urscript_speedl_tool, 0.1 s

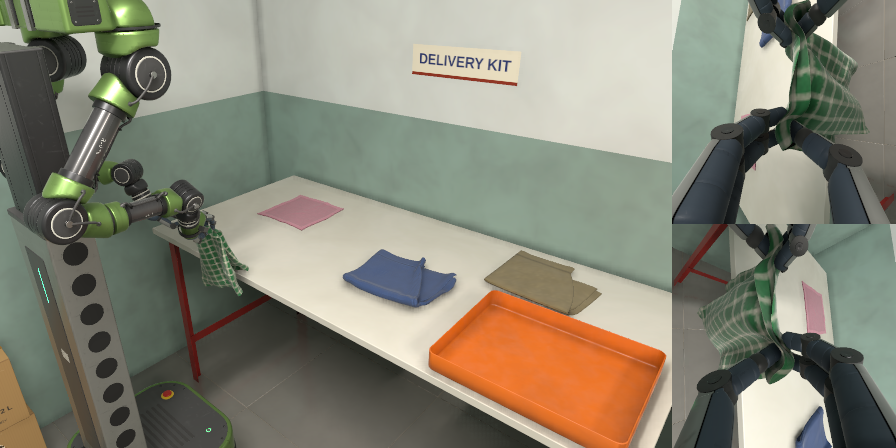R -418 700 1459, 13 51 85, 38 -82 43, 0, tips 0 -10 144, 12 6 145, -12 4 147. L -496 700 1529, 84 50 20, -38 82 -42, 0, tips 0 6 145, 12 -5 147, -12 -5 147. Base. Camera 1704, -1 43 90, 100 2 0

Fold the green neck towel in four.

speedl(in_tool([0.063, 0.003, -0.067, -0.07, 0.05, -0.01]), a=5) # right
rq_move(255) # right
set_thumb([0.000, 0.000, 0.000]) # right
set_index([0.000, 0.000, 0.000]) # right
set_middle([0.000, -0.005, -0.010]) # right
speedl(in_tool([0.015, -0.006, -0.087, 0.00, 0.00, 0.00]), a=5) # left
rq_move(255) # left
set_thumb([0.000, 0.000, 0.000]) # left
set_index([0.000, 0.000, 0.000]) # left
set_middle([0.000, 0.000, 0.000]) # left
set_base([0.000, 0.000, 0.00])
